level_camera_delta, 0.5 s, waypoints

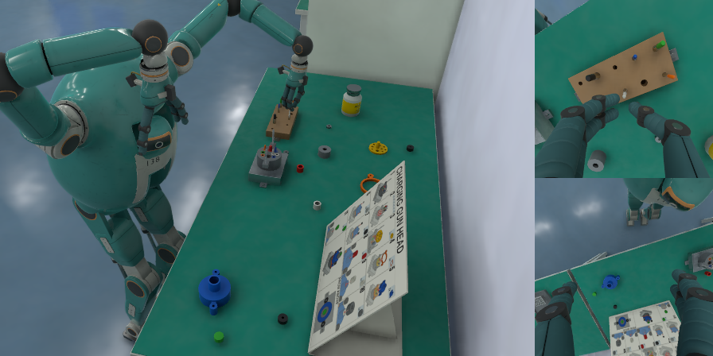R -226 672 962, 0 100 0, 46 0 89, 126, tips 0 -75 146, 12 74 147, -12 74 147. L 123 976 1596, -9 100 -3, 63 8 77, 12, tips 0 15 145, 12 -14 147, -12 -14 146. Base. Camera 1067, 2 64 77, 100 -3 0

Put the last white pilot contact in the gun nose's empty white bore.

R500500500500500500500 L499524500500499500499t500500500i500500500m500500500 B500500500
